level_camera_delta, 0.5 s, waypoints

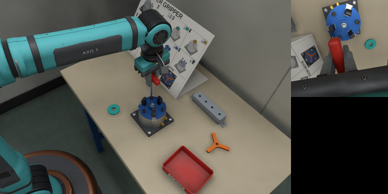R 24 662 589, 1 100 0, -81 1 -59, 17. Camera 840, 0 79 62, 100 0 0

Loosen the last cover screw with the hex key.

R500499500500372500484
